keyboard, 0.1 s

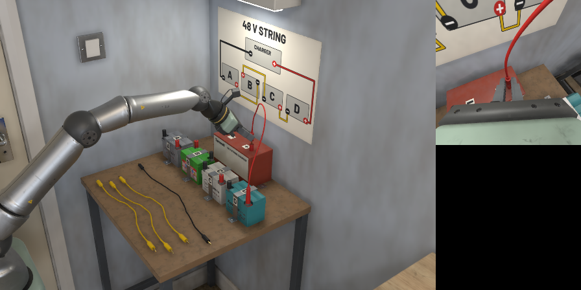R 97 741 1379, 72 67 19, 25 0 -97, 11. Camera 1722, 0 49 87, 100 1 0

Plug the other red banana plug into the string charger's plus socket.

> a1 f2 x11
